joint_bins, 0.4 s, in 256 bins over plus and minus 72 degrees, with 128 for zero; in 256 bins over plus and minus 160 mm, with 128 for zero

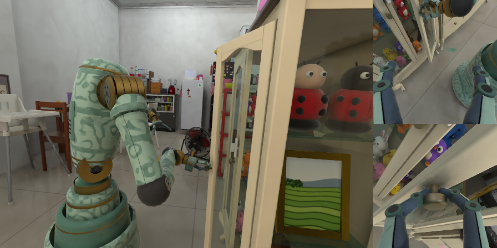R joints 13 30 -44 117 -49 -88 122, 399 -198 682, 77 -56 -31, -18 -65 74, 7, tips 0 -10 94, 0 8 94. L joints 27 49 -17 113 106 -77 20, 362 121 778, -3 -86 -51, -98 12 -14, 83, tips 0 50 96, 0 -49 97. Torso joints 214. Camera -98 -650 978, 62 77 -17, 78 -62 4

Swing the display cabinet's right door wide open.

104 152 114 152 112 130 126 0 128 127 129 128 128 128 128 128 128 128 128 128 128 255 128 128 128 128 128 128 128
